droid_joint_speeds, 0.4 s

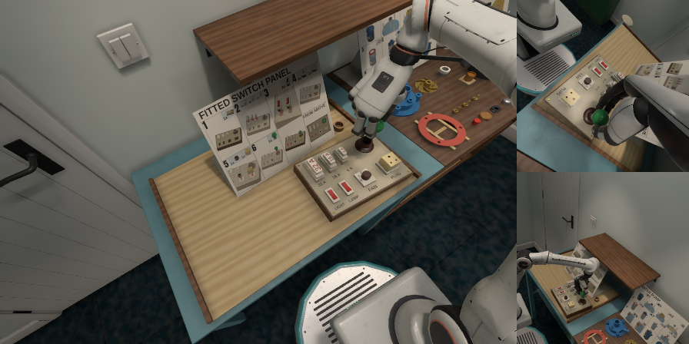R joints 25 20 81 -20 109 -161, 546 -201 152, 6 -31 -95, -15 94 -32, 36, tips 21 36 177, 34 93 178, 9 94 178, -15 61 79, -31 60 72. Torso joints 370. Base. Camera 261 285 701, 49 -17 -85, -46 -89 -9

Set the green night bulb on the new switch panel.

[-0.01, -0.01, 0.04, 0.02, -0.05, 0.01, 0.84, 0.000, 0.000, 0.000, 0.000, 0.000, 0.000, 0.000, 0.000, 0.000, 0.000, 0.000, 0.000, 0.000, 0.000, 0.000, 0.000, 0.000, 0.000, 0.000]
